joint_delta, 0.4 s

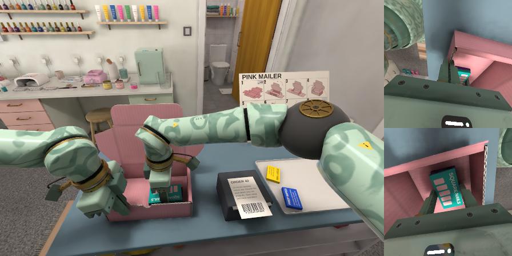R joints 107 -5 -108 76 -104 88 139, 461 78 885, 0 -1 -100, -100 -6 0, 55. L joints 125 51 -125 126 -98 63 143, 395 172 907, 2 -27 -96, 100 6 0, 2. Torso joints 254. Base. Head 0 35. Camera 163 0 1313, 83 0 -56, 0 -100 0

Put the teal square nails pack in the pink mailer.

R499504502505499495503515 L500501500500500499500498 B500500500
